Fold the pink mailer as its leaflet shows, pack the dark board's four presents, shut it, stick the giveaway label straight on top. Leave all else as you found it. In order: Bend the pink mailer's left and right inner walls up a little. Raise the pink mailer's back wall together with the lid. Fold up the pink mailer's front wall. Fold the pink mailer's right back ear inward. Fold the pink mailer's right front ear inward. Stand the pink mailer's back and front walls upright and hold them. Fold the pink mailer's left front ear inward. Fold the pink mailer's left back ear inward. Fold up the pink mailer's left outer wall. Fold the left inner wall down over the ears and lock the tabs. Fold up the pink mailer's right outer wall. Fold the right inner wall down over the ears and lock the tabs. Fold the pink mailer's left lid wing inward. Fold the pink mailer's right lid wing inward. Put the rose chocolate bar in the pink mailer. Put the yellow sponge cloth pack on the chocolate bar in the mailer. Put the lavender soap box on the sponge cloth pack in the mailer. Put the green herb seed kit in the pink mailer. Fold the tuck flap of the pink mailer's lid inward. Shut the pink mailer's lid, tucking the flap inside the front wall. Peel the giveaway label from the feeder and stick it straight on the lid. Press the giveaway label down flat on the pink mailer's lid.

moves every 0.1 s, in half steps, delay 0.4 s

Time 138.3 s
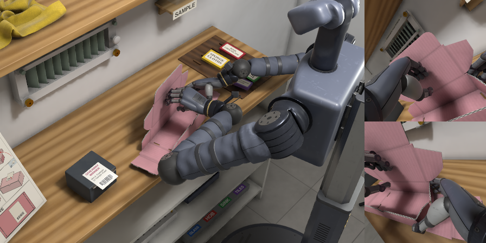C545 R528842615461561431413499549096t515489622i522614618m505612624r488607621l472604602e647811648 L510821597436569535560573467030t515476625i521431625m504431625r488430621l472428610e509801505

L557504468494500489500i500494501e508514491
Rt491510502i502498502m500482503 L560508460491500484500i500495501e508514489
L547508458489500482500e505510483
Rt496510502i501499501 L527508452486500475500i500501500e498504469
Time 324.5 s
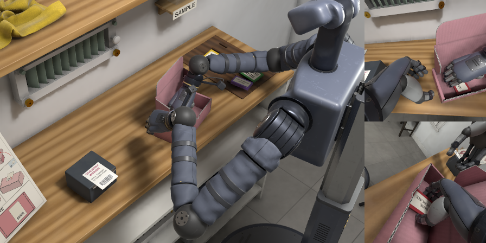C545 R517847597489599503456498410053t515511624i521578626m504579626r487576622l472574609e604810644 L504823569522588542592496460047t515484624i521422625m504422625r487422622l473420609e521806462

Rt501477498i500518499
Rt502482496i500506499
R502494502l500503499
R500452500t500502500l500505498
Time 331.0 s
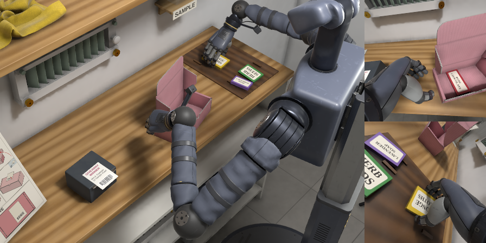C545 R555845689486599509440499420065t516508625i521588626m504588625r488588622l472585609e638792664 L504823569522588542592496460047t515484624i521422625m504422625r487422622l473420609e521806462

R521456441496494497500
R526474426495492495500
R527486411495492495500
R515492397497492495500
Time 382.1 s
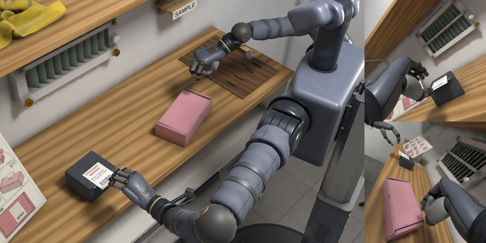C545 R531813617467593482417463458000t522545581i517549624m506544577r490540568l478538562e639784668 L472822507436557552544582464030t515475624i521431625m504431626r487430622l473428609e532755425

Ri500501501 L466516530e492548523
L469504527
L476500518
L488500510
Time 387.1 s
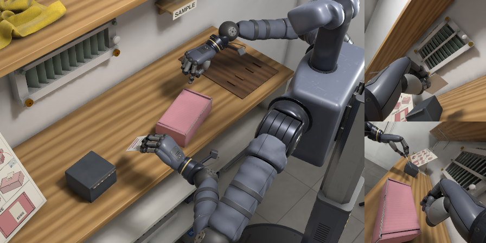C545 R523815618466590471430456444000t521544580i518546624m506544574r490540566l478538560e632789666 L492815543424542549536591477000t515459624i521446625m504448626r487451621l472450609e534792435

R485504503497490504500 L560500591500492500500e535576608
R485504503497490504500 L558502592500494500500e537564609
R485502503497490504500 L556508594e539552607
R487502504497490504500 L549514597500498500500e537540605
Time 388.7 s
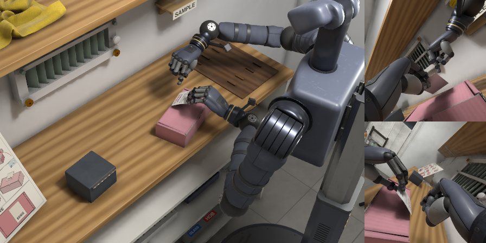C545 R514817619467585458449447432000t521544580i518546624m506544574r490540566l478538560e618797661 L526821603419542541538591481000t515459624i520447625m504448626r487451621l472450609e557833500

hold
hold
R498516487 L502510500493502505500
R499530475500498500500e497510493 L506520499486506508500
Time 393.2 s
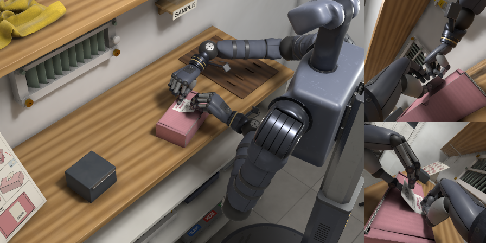C545 R514833610468585457449447432000t521544580i518546624m506544574r490540566l478538560e618804655 L530828602420546538537588470009t515467624i521443625m504442626r487446621l472445609e558834497

R500518502 L505498495t499502499l500493500
L512496488t500501500l500496500
Ri499500500 L515496483t501502501l500497500
L515496483t501502501
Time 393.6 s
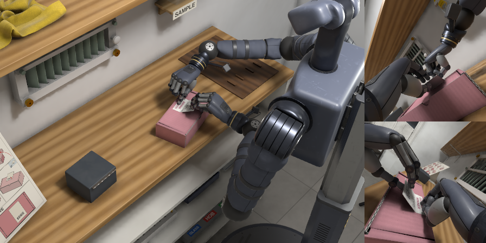C545 R515833610468585457449447432000t521544580i517546624m506544574r490540566l478538560e618804655 L530828602420546539537588470010t514466624i521441625m504440626r487442621l472441609e558834497

L511496486
Ri499502501 L505498493
hold
Ri500501500
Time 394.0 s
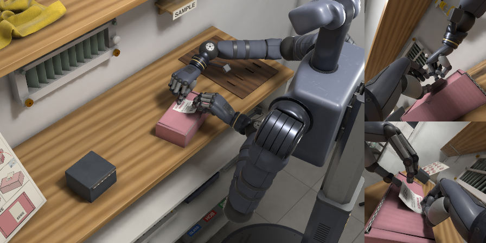C545 R515833610467584457449446433000t521544580i517547624m506544574r490540566l478538560e618804655 L533827599420546539537588470015t514468624i521438625m504438626r487437621l472436609e560834495

hold
Ri500499500
Ri500497499
L494502501
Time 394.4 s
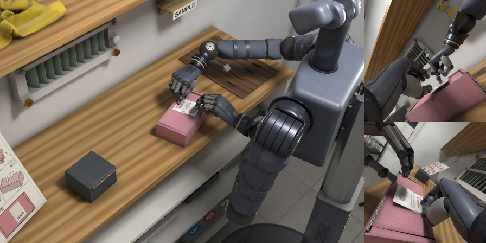C545 R515833611468584457449446433000t521544580i517549625m506544574r490540566l478538560e618804655 L535826597420546539537588470016t515468624i521438625m504438626r487437621l472435609e560834493

Ri500498499
hold
hold
Ri500497499 L478496465500510490500e469490449
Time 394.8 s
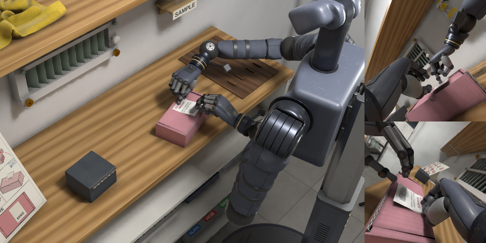C545 R515833611467584457449446433000t521544580i517549625m506544574r490540566l478538560e618804655 L535826597420546539537588470016t515468624i521438625m504438626r487437621l472435609e561834493

L461488428501520482500e444476398
L454482408500522478500e438462376
R494516497i501494498 L456482410498522479500e441450379
R498508500i500497499 L455484423497524481500e438436385
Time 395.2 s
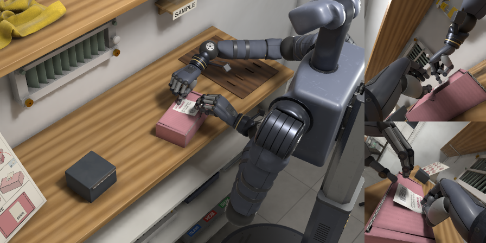C545 R515833611467584457449446433000t521544580i517549625m506544574r490540566l478538560e618804655 L534826597421547539537588470016t515468624i521438625m504438626r487437621l472435609e560834493

R500498500i500497499 L455486435495526483500e434422394
R509496496 L459488448492528486500e434412406
R518496491 L463490457492530490500e440402420
R527498487 L465490459489530492500
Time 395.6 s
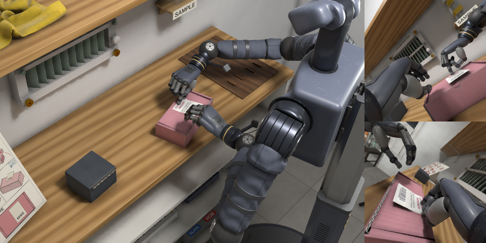C545 R515833611468585457449447432000t521544580i517548624m506544574r490540566l478538560e618804655 L525823577439559552545580461016t515468624i521438625m504438626r487437621l472435609e544823464

R527500487i500502500 L465488459489530492500
R525500488i500503501 L465488459485530491500
R522502490 L463486459481528492500
R516510491 L465482457479524492500
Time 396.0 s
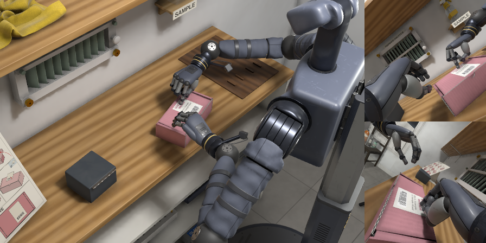C545 R517833609468585458449447432000t521544580i518545624m506544574r490540566l478538560e620803656 L518821568455567559543575449016t515468624i521438625m504438626r487437621l472435609e534808449

R509516496i500499500 L469480458477520492500
R504514499 L483486472485512493500
R502510498
R502500498i500498499
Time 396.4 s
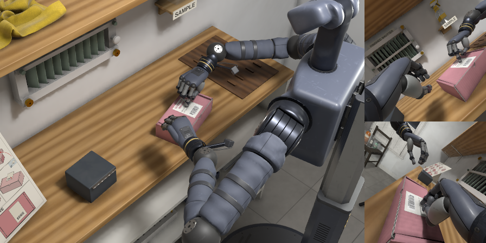C545 R522833607468585458449447432000t521544580i518548625m506544574r490540566l478538560e625803657 L510818558473577557533563430016t515468624i521438625m504438626r487437621l472435609e525779434

R503492496 L498502500
R512492492e510490510
R523494488
R529498487
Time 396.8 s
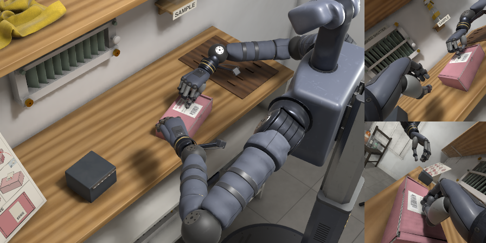C545 R523834607468585458449447432000t521544580i517549625m506544574r490540566l478538560e626804657 L508816554478582553531557424016t515468624i521438625m504438626r487437621l472435609e525771432

R527502489
R516510491
R509518496
R502514498
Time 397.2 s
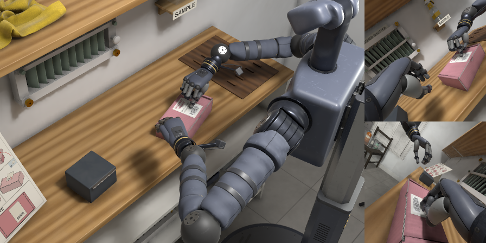C545 R526832605468585458449447432000t521544580i518545624m506544574r490540566l478538560e628802658 L508816554478582553531558424016t515468624i521438625m504438626r487437621l472435609e525771432

R502508498
R502500498i500502501
R502492498
R500492498i500503501
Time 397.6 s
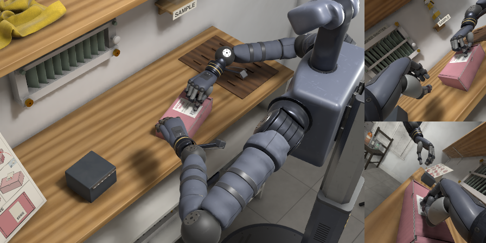C545 R529834603468585458449447432000t521544580i518546624m506544574r490540566l478538560e631803658 L508816554478582553531558424016t515468624i521438625m504438626r487437621l472435609e525771432

R500494500
Ri500501500
hold
hold
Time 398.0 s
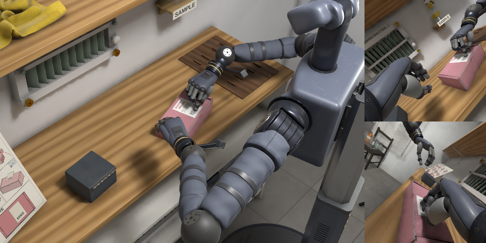C545 R529833603468585458449447432000t521544580i518547624m506544574r490540566l478538560e632802658 L508816554478582553531557424016t515468624i521438625m504438626r487437621l472435609e525771432

Ri499502501
Ri499502501 L502500500
R498498498 L504500499
hold
hold
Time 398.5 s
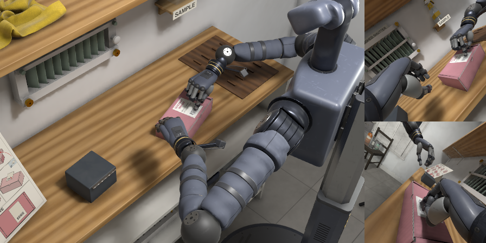C545 R530833603468585458449447432000t521544580i518546624m506544574r490540566l478538560e632802658 L508816554478582553531558424016t515468624i521438625m504438626r487437621l472435609e525771432

hold
R503478507500502500500 Lt500509500i500491500m500492499r500492500l500492500
R505454515 Lt500517500i500483500m500484499r500488500l500486500
R510446532503510496500 Lt500524500i500476500m500478500r500482501l498477500
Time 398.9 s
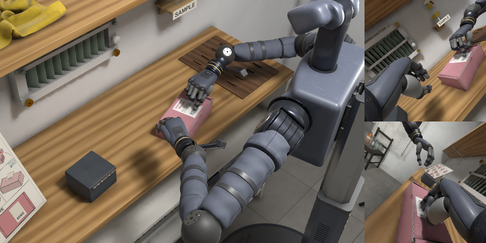C545 R529832603468585458449447432000t521544580i517547624m506544574r490540566l478538560e631802658 L509816554478582553531558424016t515468624i521438625m504438626r487437621l472435609e525771432

R516452548508518491500 Lt500525500i500475500m500475500r500478501l500480499
R516452556510524490500e532438534 Lr500483500l501487498
R516454556510524490500e533436531 Lr500487499l501493497
R516454556508524489500 L500498500r500494499
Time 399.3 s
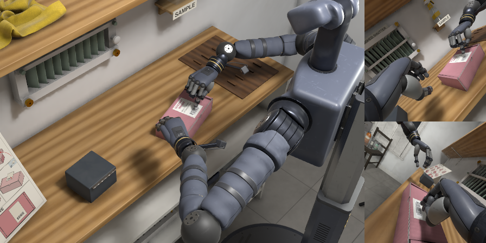C545 R530828604468585458448447433000t521544580i517547624m506544574r490540566l478538560e632800660 L508816554478582553531558424031t515476624i521430625m504430625r487430621l472428609e525771432

R516454554508522489500 Ll500497499
R514454554510522490500 Ll501500500
R513458551510522490500 Ll501500500
R508474532505514493500
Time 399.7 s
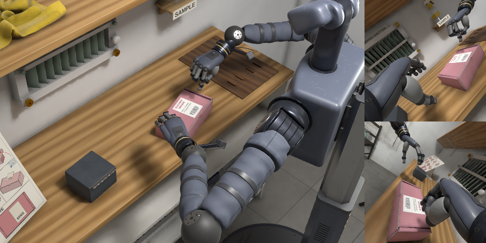C545 R533818616468589469435455439000t521544580i517547624m506544574r490540566l478538560e639788667 L509816554478582553531558424079t515500625i521406625m503406625r487408622l472407608e525771432

R504490511
hold
hold
hold
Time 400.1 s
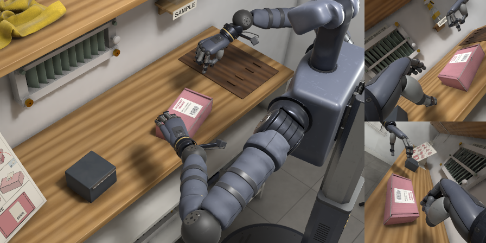C545 R536808627471594480422465448000t521544580i517547624m506544574r490540566l478538560e645777670 L508816554478582553531558424081t515501624i521406625m503405625r487405621l473405607e525771432

R500500500t500501507i499510503m500500504r500500501
Rt498493527i497528504m499501520r500499513l500499505
Rt496470542i500544503m498522542r499507537l500501526
Rt495447534i503542499m498555545r497544553l497525546
Rt496452517i504531496m499553529r498561541l493560538
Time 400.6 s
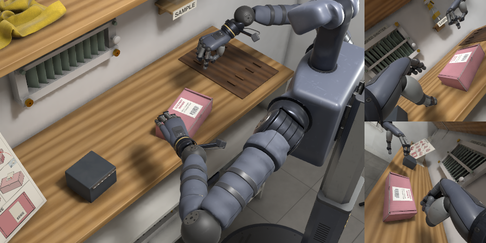C545 R537807629472594481421466449000t521544580i517547624m506544574r490540566l478538560e645776670 L508816554478582553531558424081t515501624i521406625m503405625r487405621l473405607e525771432

Ri504517496m500536509r499552517l494562515
Rt499489498m500518500r500530500l498537497
Rr500513498l500515493
Rl500507496
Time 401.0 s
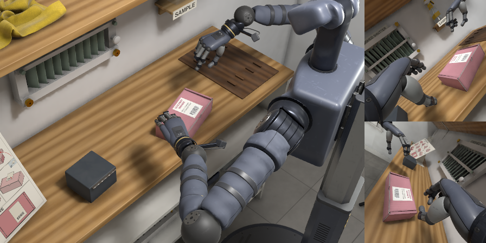C545 R537807629472594481421466449043t517518622i517589628m504564617r489548605l477540588e645776670 L508816554478582553531558424081t515501624i521406625m503405625r487405621l473405607e525771432

hold
Rl499504498
hold
hold
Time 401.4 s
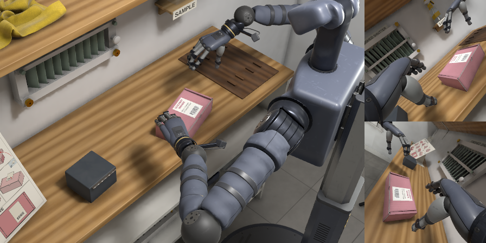C545 R537807629472594481421466449096t515489623i521606624m504604626r488604622l472597606e645776670 L508816554478582553531558424081t515501624i521406625m503405625r487405621l473405607e525771432

hold
hold
hold
hold
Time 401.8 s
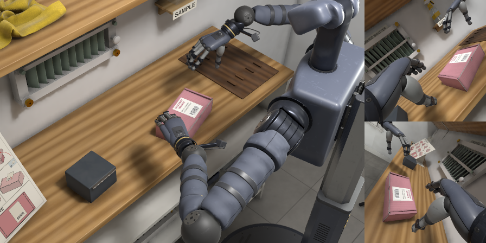C545 R537807629472594481421466449096t515488623i521606624m504606626r488606622l472603603e645776670 L508816554478582553531558424081t515501624i521406625m503405625r487405621l473405607e525771432

hold
hold
hold
hold
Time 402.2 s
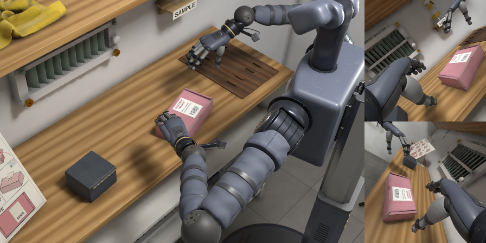C545 R537807629472594481421466449096t515488623i521606624m504606626r488606622l471604602e645776670 L508816554478582553531558424081t515501624i521406625m503405625r487405621l473405607e525771432

hold
hold
hold
hold
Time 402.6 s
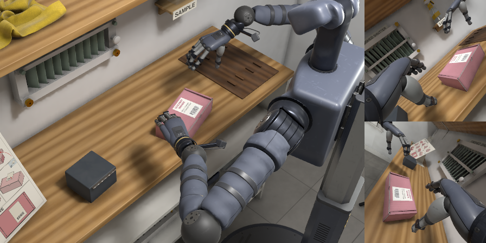C545 R537807629472594481421466449096t515488623i521606624m504606626r488606622l471604602e645776670 L508816554478582553531558424081t515501624i521406625m503405625r487405621l473405607e525771432

done
